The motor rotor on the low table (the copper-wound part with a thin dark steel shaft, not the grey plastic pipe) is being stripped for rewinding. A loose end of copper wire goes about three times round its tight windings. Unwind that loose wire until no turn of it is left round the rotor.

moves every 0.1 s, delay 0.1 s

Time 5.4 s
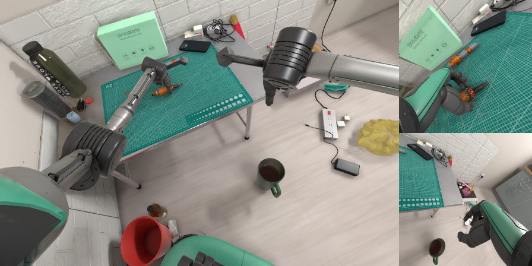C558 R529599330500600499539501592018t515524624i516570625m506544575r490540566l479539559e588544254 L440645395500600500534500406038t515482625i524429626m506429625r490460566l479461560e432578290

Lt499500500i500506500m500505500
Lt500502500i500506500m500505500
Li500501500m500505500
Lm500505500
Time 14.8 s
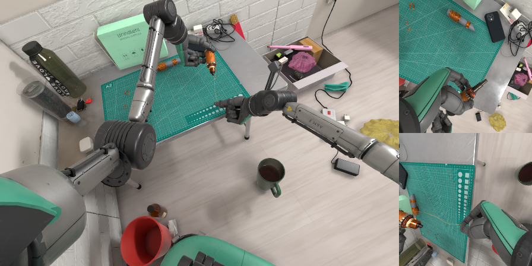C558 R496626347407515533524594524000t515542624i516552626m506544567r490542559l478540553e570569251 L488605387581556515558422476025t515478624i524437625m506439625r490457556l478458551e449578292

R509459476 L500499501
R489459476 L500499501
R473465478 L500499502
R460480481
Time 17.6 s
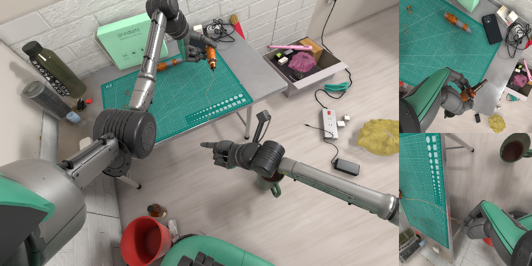C558 R483634313407515533524594524000t515542624i516552626m506544567r490542559l478540553e582577237 L489604392581557515559423476025t515478624i524437625m506439625r490457556l478458551e451573295

R546496487 L501499501
R538478482 L500499501
R526466478e533480479 L500499501t502480496i498512496
R507459479e523484484
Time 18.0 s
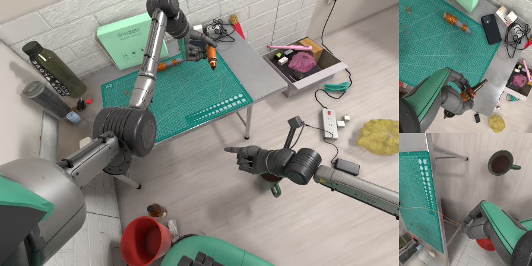C558 R501634308407515534524594524000t515542624i516552626m506544567r490542559l478540553e594572230 L489604392581557515559423476025t515478624i524437625m506439625r490457556l478458551e451573296

R491459481e512492490 L500499501
R478466486e501501498
R474477491e494506504
R481488496
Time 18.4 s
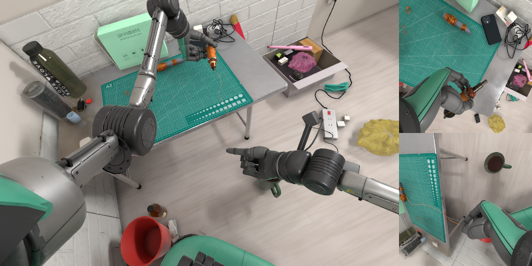C558 R500618301407515534524594524000t515542624i516552626m506544567r490542559l478540553e601568225 L489604393581557515559423476025t515478625i524437625m506439625r490457556l478458551e451572297

R493495499
hold
hold
hold
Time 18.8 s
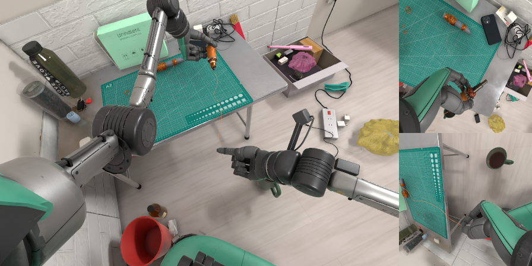C558 R495615300407515533524594524000t515542624i516552626m506544567r490542559l478540553e599569226 L490604393581557515559423476025t515478625i524437625m506439625r490457556l478458551e451572296

hold
L499498499
L499497499
hold
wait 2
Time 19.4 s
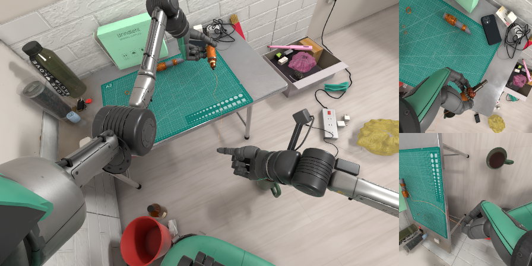C558 R495615300407515533524594524000t515542624i516552626m506544567r490542559l478540553e599569226 L489604393581557515559423476025t515478625i524437625m506439625r490457556l478458551e451572296

R492491499 L494500500501503503500
R483483498500499500500 L487501501503507507500
R476478498499498500500 L481502502504511510500
R475478499 L478503502504512512500
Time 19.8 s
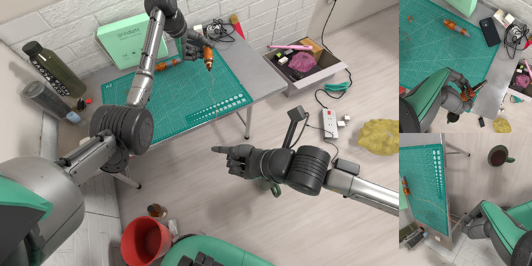C558 R489610300407515532524594524000t515542624i516552626m506544567r490542559l478540553e596569229 L485605393577563510563429468025t515478625i524437625m506439625r490457556l478458551e448572297

R478479500499498500500 L477503502504513513500
R481481501 L476504502504513513500t504480495
R486484502499498500500 L476505502504513513500
R489487503499498500500 L477507501505513513500
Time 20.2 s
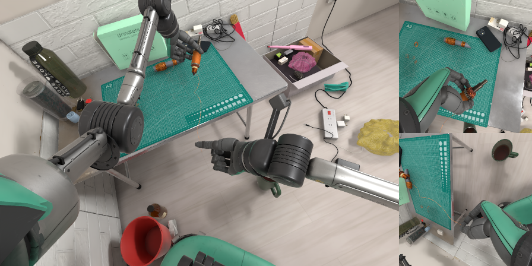C558 R482603300406516530523594523000t515542624i516552626m506544567r490542559l478540553e593569234 L476607393567574502567441454025t515478625i524437625m506439625r490457556l478458551e445570298

R494491505499498500500 L477508501505514513500
R498494506499498500500 L478509501505514513500
R502498507499498500500 L477510502504513514500
R505502508499498501500 L477512501504513514500
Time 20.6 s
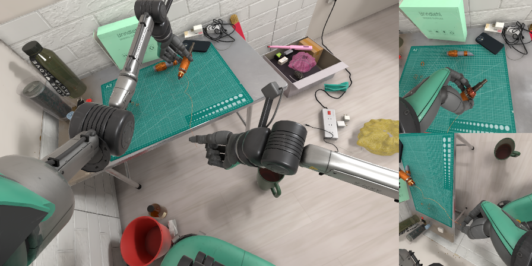C558 R480600302405516527523595522000t515542624i516552626m506544567r490542559l478540553e591568238 L466611394551586496565458437025t516478625i524437625m506439625r490457556l478458551e440571297

R509508510499498501500 L477513501505513513500
R512514511499498500500e504494501 L477515501505514513500
R514521513499498500500 L478517501505514513500
R516529515499498500500 L478520501505513513500
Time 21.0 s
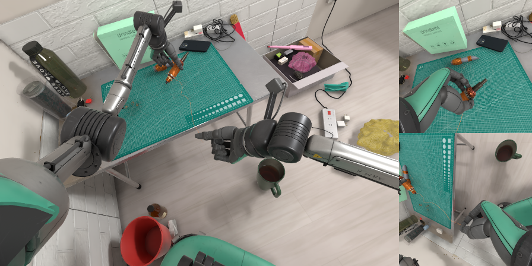C558 R484604306404516524521595522000t515542624i516552626m506544567r490542559l478540553e592566239 L456618395533594494558475423025t516478625i524437625m506439625r490457556l478458551e434572296

R514539515499498500500 L479524500504513513500
R510544514499498500500 L478525500504513513500
R500548509 L480526500504512512500
R491548504500499499500 L482526500504510510500t501480495i498513496
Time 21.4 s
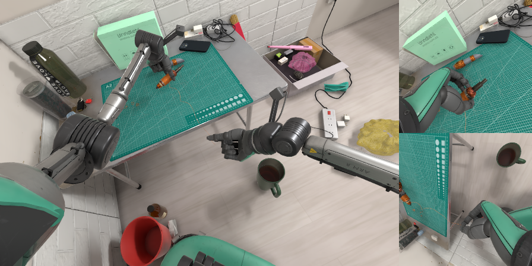C558 R488620312403516521520596521000t515542624i516552626m506544567r490542559l478540553e590568239 L446629395513599496546490412025t516478625i524437625m506439625r490457556l478458551e430574293

R482543498 L486522500503508508500
R478535495 L490519500503506506500
R481528494 L494517500502505504500
R487524496 L496516500501503503500
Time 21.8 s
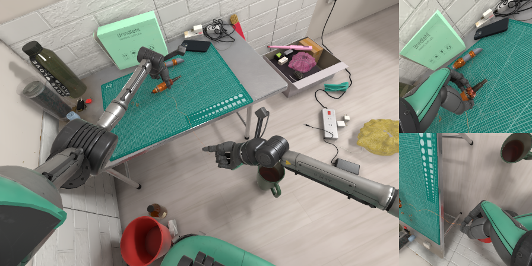C558 R481637311403516520520596521000t515542624i516552626m506544567r490542559l478540553e580576240 L440638395502600499536498407025t516478625i525438625m506439625r490457556l478458551e428576291

R493520497 L498514500
R496515498 L499512500
R500508499 L499506499
R500502500 L500501499
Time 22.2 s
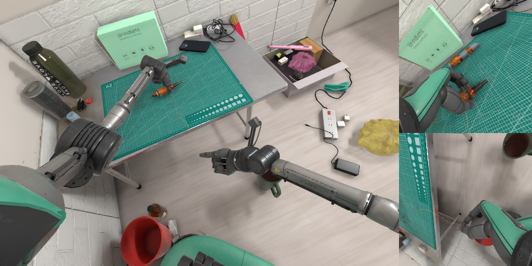C558 R478645310403516520521596521000t515542624i516552626m506544567r490542559l478540553e574579240 L439644395500600499535499406025t516478625i525438625m506439625r490457556l478458551e430576291

hold
hold
hold
L500499500
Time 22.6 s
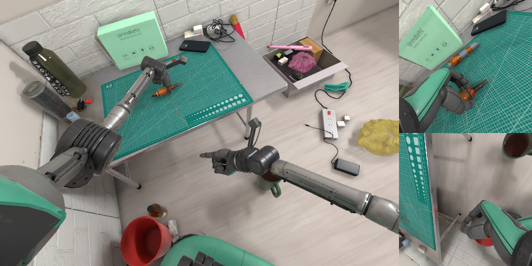C558 R478645311403517520521596521000t515542624i516552626m506544567r490542559l478540553e574580240 L439645395500600499535499406025t516478625i525438625m506439625r490457556l478458551e430576291

L500499501
hold
hold
hold
Rt500503499i501496499 L500499499500501500500t500489498i498506498m500504499
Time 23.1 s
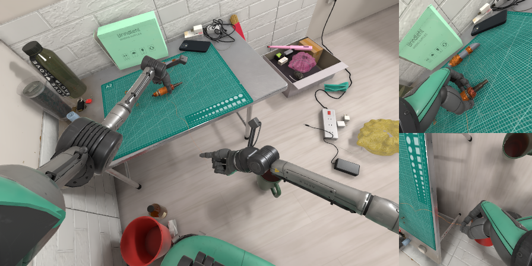C558 R478645311403517520521596521000t515542624i516552626m506544567r490542559l478540553e574580240 L439645395500600499535499406025t516478625i525438625m506439625r490457556l478458551e430576292

R501499500t500492501i500508501m500499503r500500502l500500502 Lt501500500i500501500m500501500
Rt500479500i499520501m500500506r500499505l500500503 L500498500t500501500i500499500m500499500
R502498499t500477500i499522500m500500506r500499503l500499503 L500497500t500501500i501498500m500498500
R503497499t500482499i499518499m500500502r500500502l500500502 L500493500t500501500i500498500m500497500
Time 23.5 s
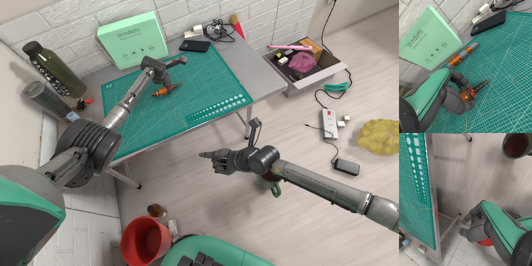C558 R479645311403517520521596521010t515529625i516565627m506544571r490541562l478540556e574579240 L440644395500600499534499406029t516481625i525436626m506438625r490457556l478458551e430576291

R506495498i499509499m500500502r500500502l500500502 L500490500t500502500i500498500m500497500
R511492498 L500483500t500506500i500490500m500488500r500502503l500501501
R516489497m500500502r500500502 L500476499t500510500i499485500m500484500r500503504l501502505
R520486496r500500502l501500501 L500469499t500513500i499482500m500481500r500502506l500501504e486496499
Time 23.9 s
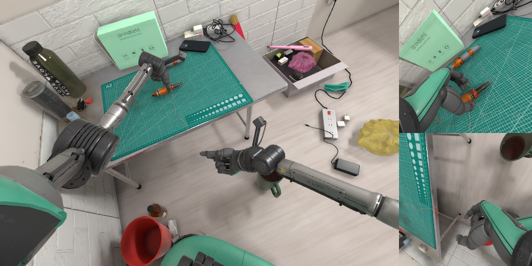C558 R482643310403517520521596521029t515517624i515578626m506544574r490541565l478540558e577579239 L440639395500600500534500406040t516484625i525429626m506430626r490458558l478459552e429576291

R522484495 L500465499t500508500r500500504l500501503
R522484495 L499464500t500502499r500500503l500500502
R520485495l500499501 L500468500r500500502
R516488496 L500475500500499500500r500500502l501500502
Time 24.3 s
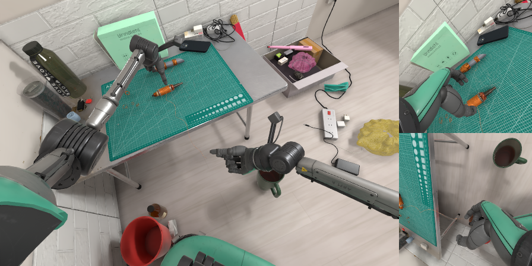C558 R491637308403517520521596521030t515516624i515578626m506544574r490541566l479540559e586575235 L440625395500600500534500406064t516493625i524414626m506414626r490459563l478460556e423575291

R512491498 L500481500r500500502
R506495499 L500489500r500500502l500500502
hold
hold
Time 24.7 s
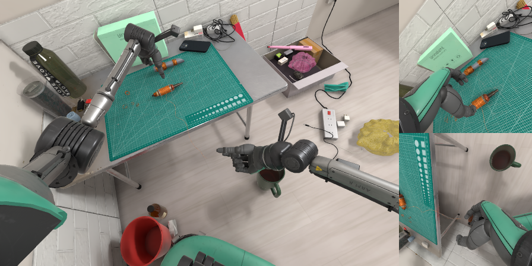C558 R495634307403517520521596521030t515516624i515578626m506544574r490541566l479539560e590573233 L440618395500600500535500406063t515492624i524414626m506414626r490460565l478460558e422573291

hold
Ll501501501
hold
hold
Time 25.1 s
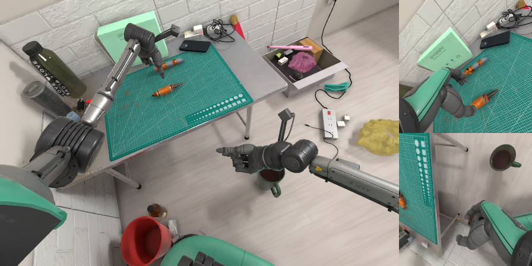C558 R495634307403517520521596521030t515516624i515578626m506544574r490541566l479539560e590573233 L440619395500600500535500406063t515492624i524414626m506414626r490460566l479461560e422573291

hold
hold
hold
hold
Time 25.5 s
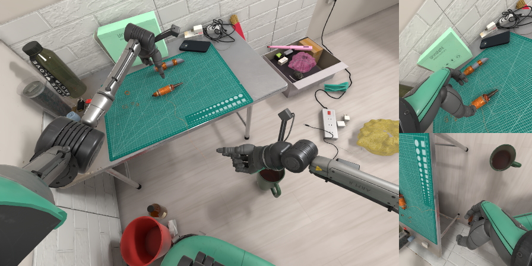C558 R495634307403517520521596521030t515516624i515578626m506544574r490541566l479539560e590573233 L440619395500600500535500406063t515492624i524414626m506414626r490460566l479461560e422573291

done
